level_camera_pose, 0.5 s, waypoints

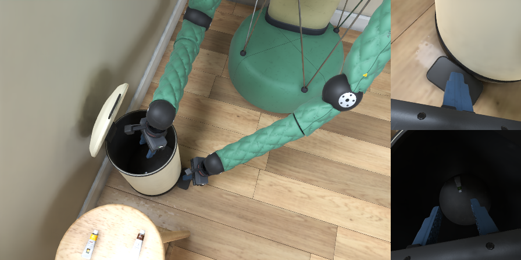R -176 1003 366, -34 92 -18, -46 0 89, 48. L -44 1283 331, -59 81 -6, -11 0 99, 0. Camera 1314, 0 92 40, 100 0 0
R456751341466592482454500589048 L489821333441581494489500599000

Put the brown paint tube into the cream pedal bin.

R458741334466592482454500589048 L489822333442581493489500599000
